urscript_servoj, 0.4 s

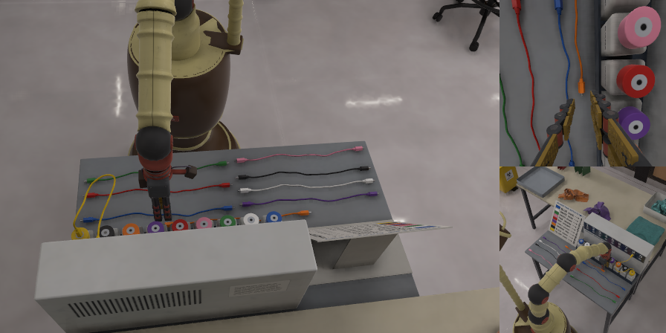R joints -8 12 49 67 0 49 84, 662 84 811, 6 1 -100, 97 24 6, 27. Torso joints 87. Base. Camera 1243 291 1904, -57 1 -82, -10 99 8
servoj([-0.1310, 0.2111, 0.8486, 1.1654, -0.0012, 0.8516, 1.4614])
rq_move(203)
set_torso([0.087])
set_base([0.000, 0.000, 0.0000])

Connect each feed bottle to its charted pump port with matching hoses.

servoj([-0.1632, 0.2679, 0.8687, 1.1512, -0.0053, 0.7988, 1.4963])
set_base([0.000, 0.000, 0.0001])
